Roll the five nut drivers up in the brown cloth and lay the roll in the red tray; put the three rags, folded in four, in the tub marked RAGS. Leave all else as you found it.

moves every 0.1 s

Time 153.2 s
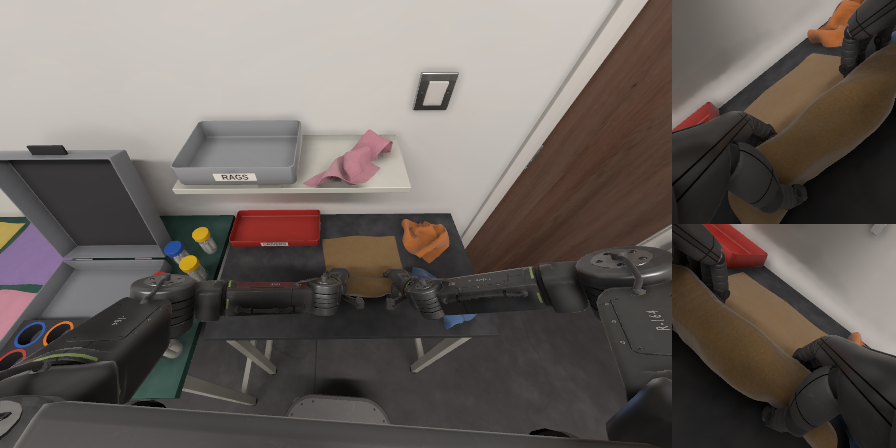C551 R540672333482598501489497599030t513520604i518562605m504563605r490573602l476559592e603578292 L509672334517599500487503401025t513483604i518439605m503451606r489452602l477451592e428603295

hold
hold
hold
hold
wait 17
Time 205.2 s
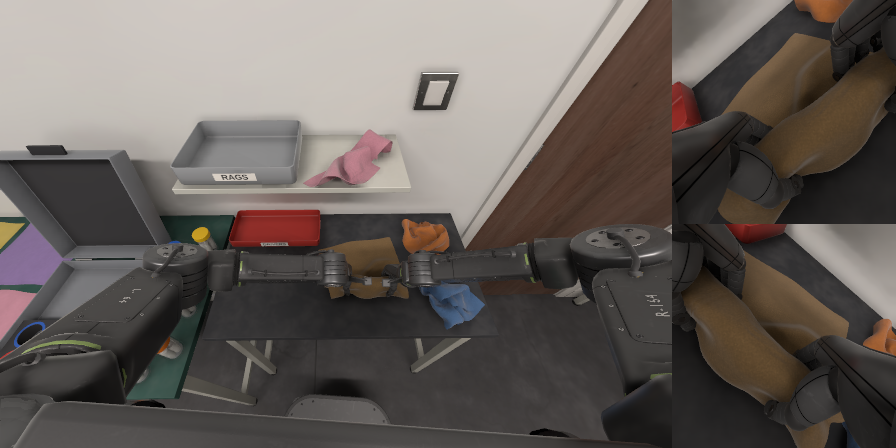C551 R540670332488595471486527595020t514525604i518559606m503557605r489554602l476553592e599573297 L511670333512595472490473404016t514473603i518443605m503446604r490446603l476443592e434594304

hold
Rt500509498
Rt500511497i500492498
Rt500510497
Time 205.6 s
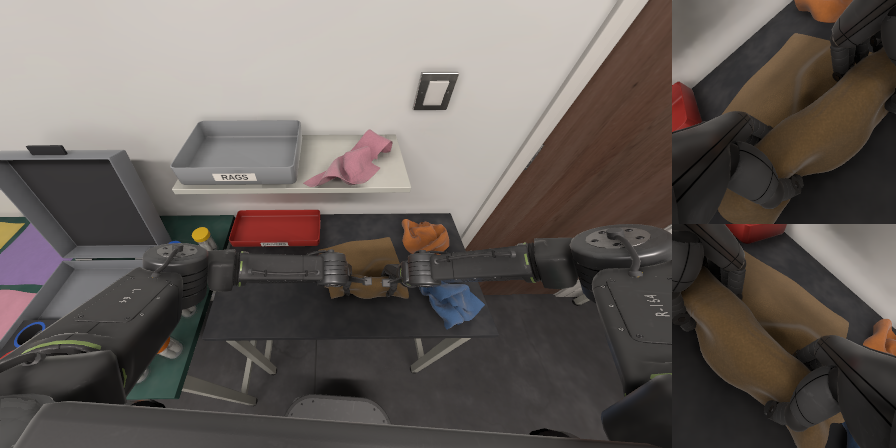C551 R540670332488595471486527595020t514525604i518559606m503556605r490554602l476553592e599573297 L511670333512595472490473404016t514474603i518443605m503446604r490446603l476443592e434594304

hold
Rt500509498
hold
hold
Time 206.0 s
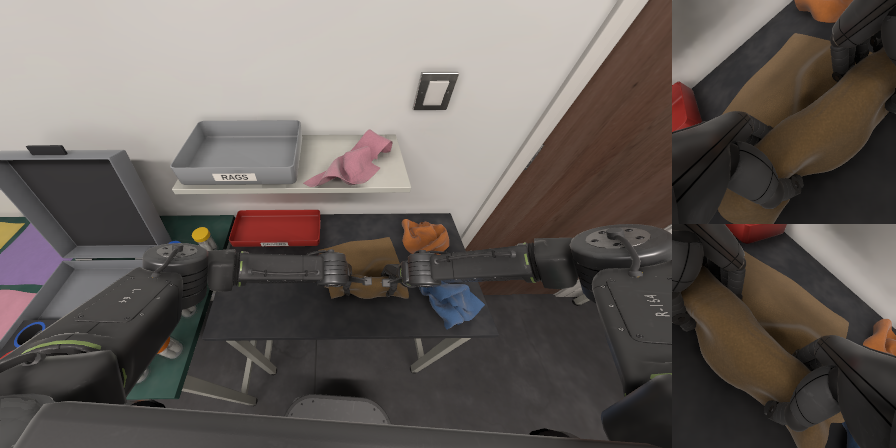C551 R540670332488595471486527595020t513525604i518559606m503556605r490554602l476553592e599573297 L511670333512595472490473404016t514474603i517443605m503446604r490446603l476443592e434594304

hold
hold
Rt500510497
hold
hold
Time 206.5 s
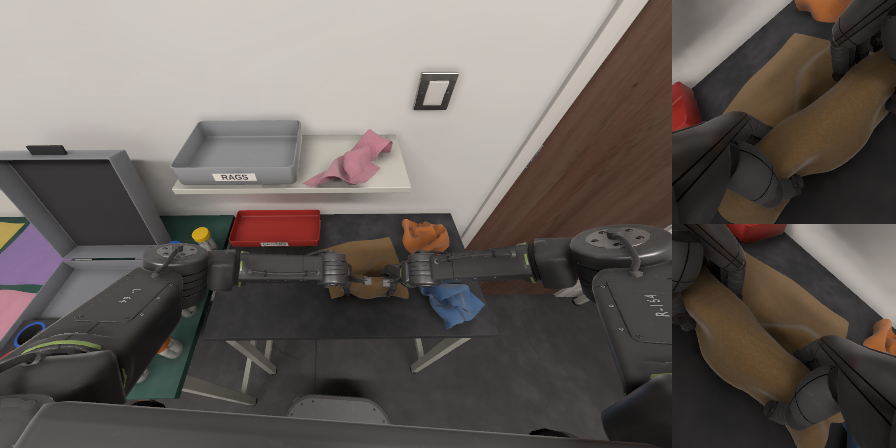C551 R540670332488595471486527595020t513525604i518559606m503556605r490554602l476553592e599573297 L511670333512595472490473404016t514474603i517443605m503446604r490446603l476443592e434594304

hold
hold
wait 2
Rt500509498
hold
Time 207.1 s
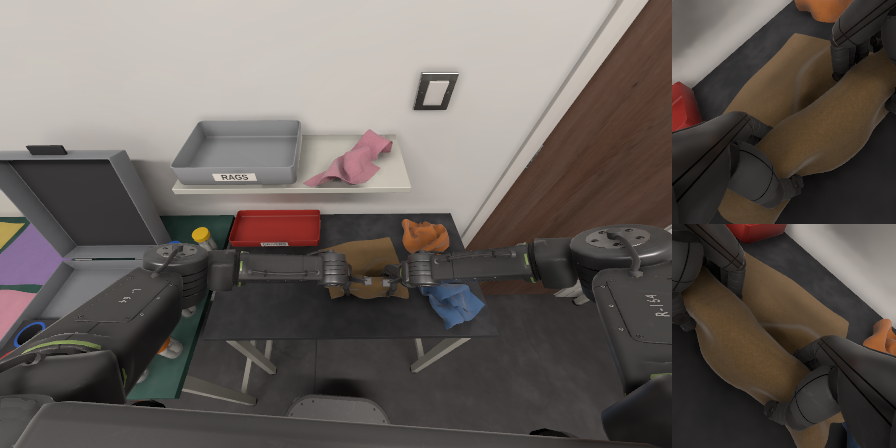C551 R540670332488595471486527595020t513525604i518559606m503556605r490554602l476553592e599573297 L511670333512595472490473404016t514474603i517443605m503446604r490446603l476443592e434594304

hold
hold
Rt500510497
hold
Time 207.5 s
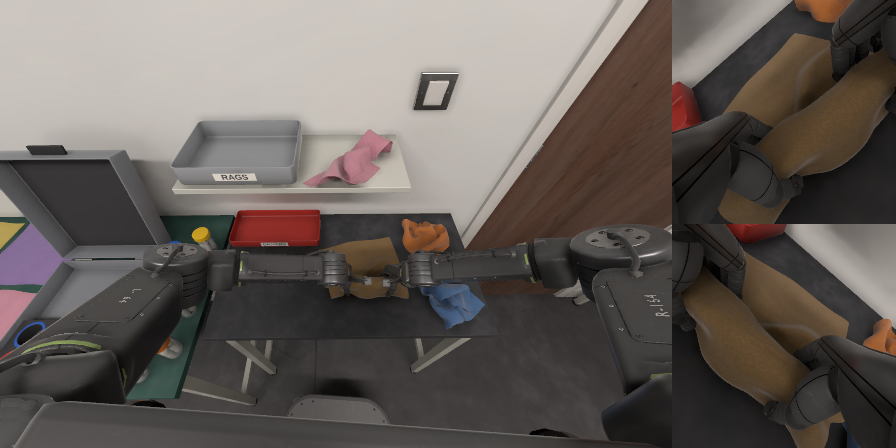C551 R540670332488595471486527595020t513525604i518559606m503556605r490554602l476553592e599573297 L511670333512595472490473404016t514474603i517443605m503446604r490446603l476443592e434594304

hold
Rt500511496i499491498m500497499r500498499
Rt500511497
Rt500509498i499493499
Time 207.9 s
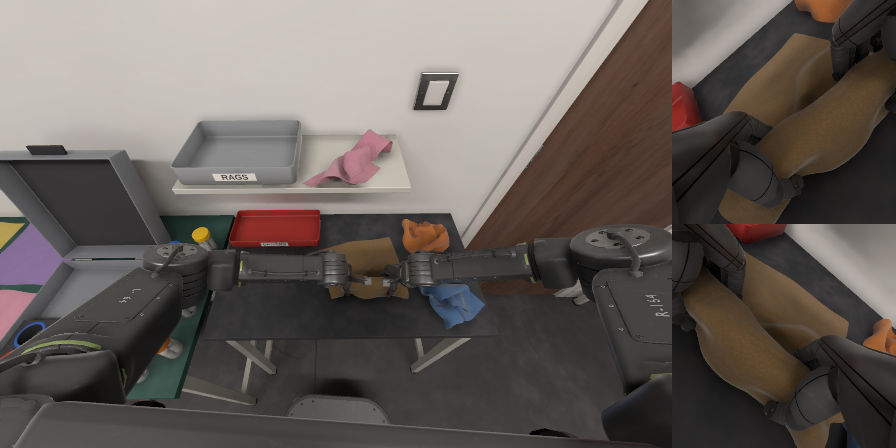C551 R540670332488595471486527595020t513525604i518559606m503556605r490553602l476553592e599573297 L511670333512595472490473404016t514474603i518443605m503446604r490446603l476443592e434594304

Rr500499500
hold
hold
Ri500492498l500499500
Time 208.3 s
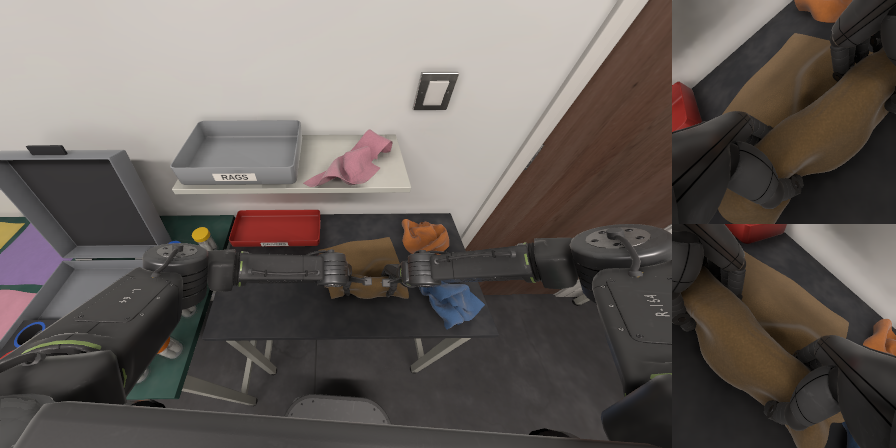C551 R540670332488595471486527595020t513525604i518559606m503556605r490554602l476553592e599573297 L511670333512595472490473404016t514474603i518443605m503446604r490446603l476443592e434595304

Rt500510497
Rt500511497r500498499
Ri499491498
Ri499492498
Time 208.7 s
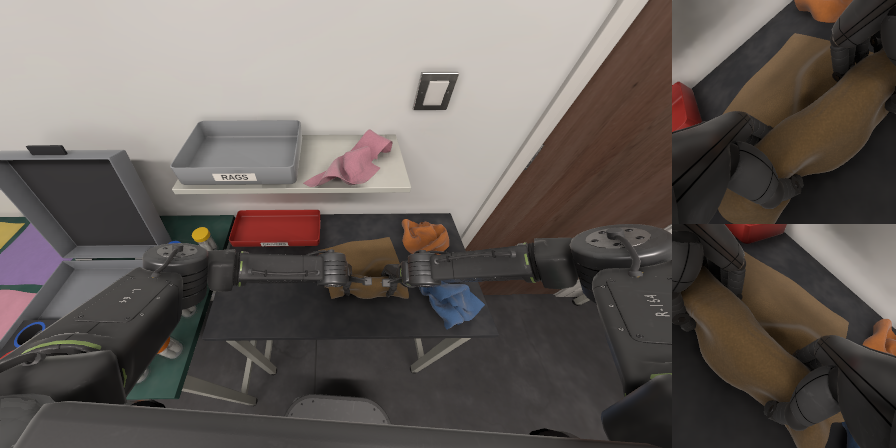C551 R540670332488595471486527595020t513525604i518559606m503556605r490553602l476552592e599573297 L511670333512595472490473404016t514474603i518443605m503446604r490446603l476443592e434594304

Rt500510497r500499500
hold
Rt500512496i500491498
Rt501514496i500490498m500496499r500498499
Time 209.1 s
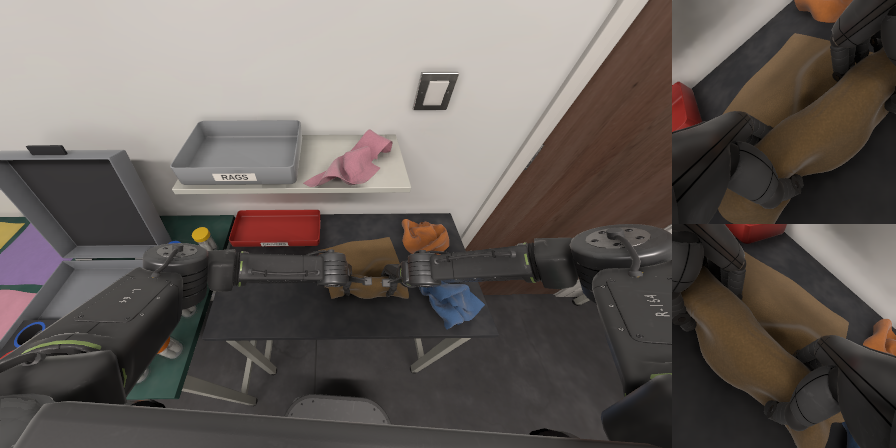C551 R540670332488595471486527595020t513525604i518559606m503556605r490554602l476552592e599573297 L511670333512595472490473404016t514474603i518443605m503446604r490446603l476443592e434594304

Rt501516495i500489498m500495499r500497499
Rt500513496i499491498m500496499r500498499
Rt500509497i499492498m500497499r500499500
Rt500509498
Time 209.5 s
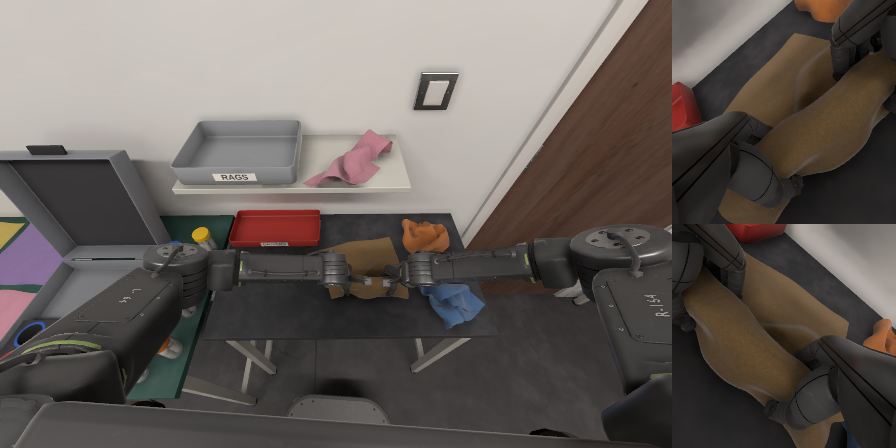C551 R540670332488595471486527595019t513526604i518558606m503556605r489553602l476552592e599573297 L511670333512595472490473404016t514473603i518443605m503446604r490446603l476443592e434595304

R499499498498500500500t500511497i500491498 L499498499499499499500e500496503
R498499498494500500500t500513496i500490498m500496499r500498499 L497497499495499499500
R497498499490500500500e491496508 L496496499491500499500
R496498499488500499500t500506499i499494499m500499500 L495496499489500499500
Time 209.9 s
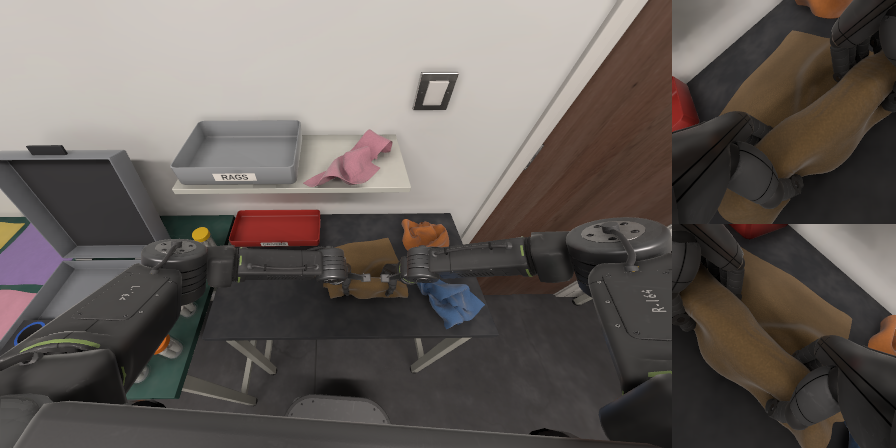C551 R539670332488592463486535593015t513527604i518556605m503554605r489552602l476552592e598571298 L510670333513593465490466406016t514473603i518442605m503446604r490446603l476443592e434593305

R496498499487500499500 L495496499488499499500
R496498498487499499500t500506499r501500500 L496496499488499500500
R496498498487500500500t500508498i500495499m500498500l501499500 L496496499488500500500
R495497498487500500500t500509497 L496496498488500499500
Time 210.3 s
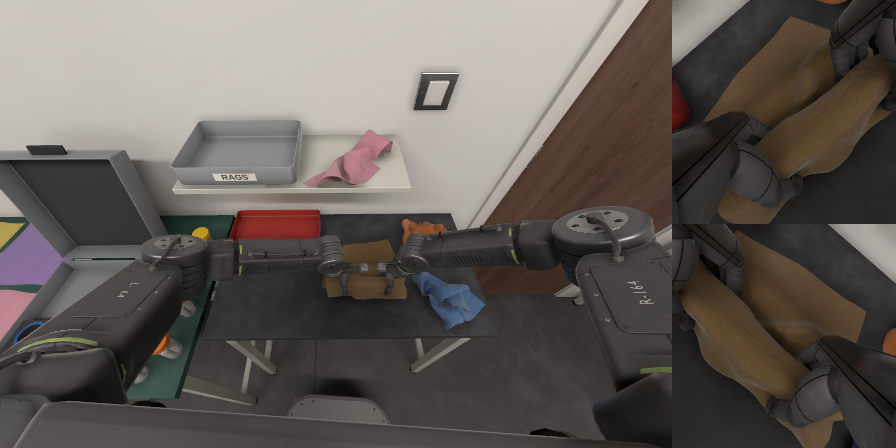C551 R538669331489585449486550586014t513528604i518555605m503554605r490553602l477552592e593570302 L509669332513587452490453412016t515473603i517442605m503446604r490447603l477443592e435591306

R495497498487500500500t500510497i500493498m500497499r500499500 L495497498488499499500
R495498498487500500500t500511496l500499500 L495497498488499499500
R496499498487500500500t501511496i500492498m500497499 L496497498488500499500
R496499498487500500500t501512496r500499500 L496498499488500499500
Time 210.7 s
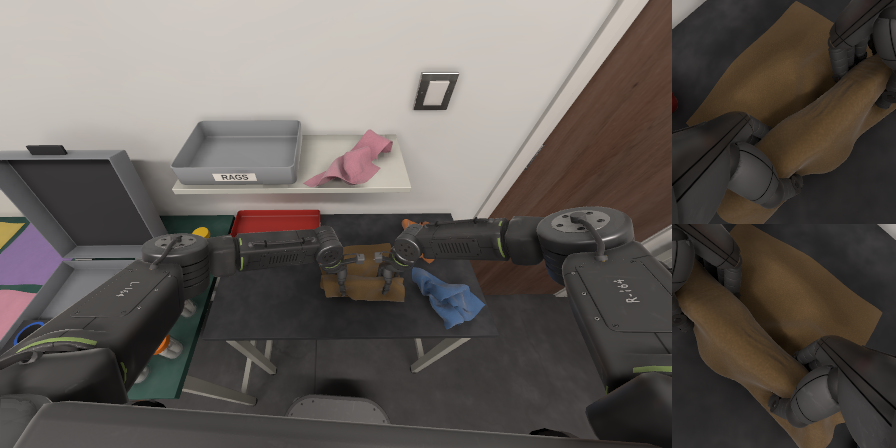C551 R537668331489577437486561578009t513532603i518554605m503552604r490552602l477551592e589571303 L508668331513580441490442419016t515473603i517442605m503446604r490447603l476444592e436591307

R496498498487500499500i500492498r500499500 L496498499488500500500
R495497499487500499500t501511496i499491498m501497499r500499500 L495498498488500500500
R495497499487499500500t501510496r500498500 L495498498489500500500
R496497499487499500500t501509496i499492498 L496497498489500499500
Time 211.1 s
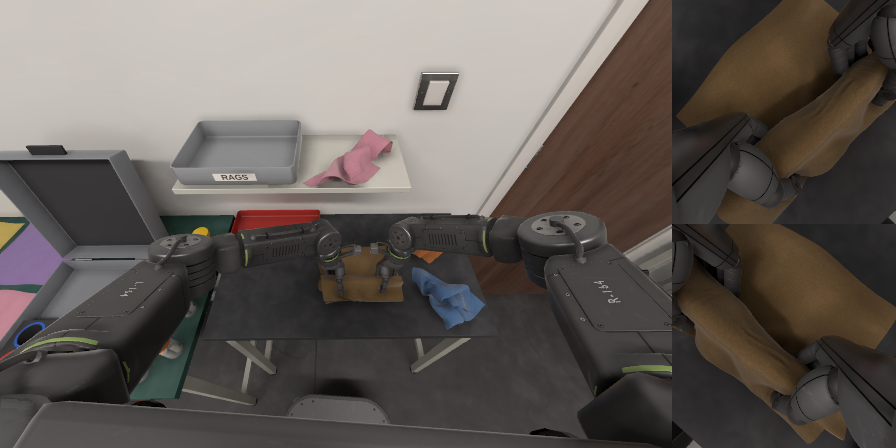C551 R535667330490564424486575565003t514536601i517552605m504550604r490550602l477551592e584575304 L506668331513568428490429430016t515473603i517442605m503446604r490447603l477444592e438592307

R496498498488500500500 L497497498490500499500
Rt501509497r500498499 Ll500502500
Rt501509497m500498500l500499500
Rt501510496i500492497 L499499499
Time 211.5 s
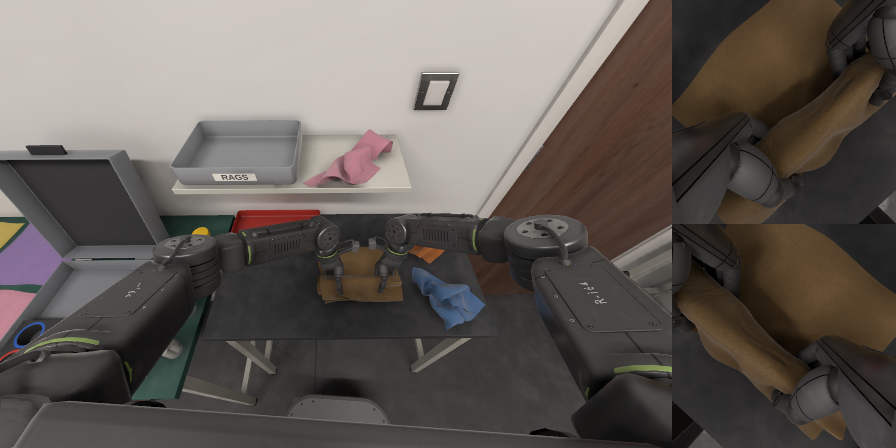C551 R534667330489557419487580558001t514537601i517551604m504549604r490548601l477550592e581578305 L505667330514563423489424436016t515473603i517442605m503446604r490447602l477444592e440592307

Ll500502499
Rt501511495i500491497m500498499l500499500
Rt501511496
L500499499500500500500
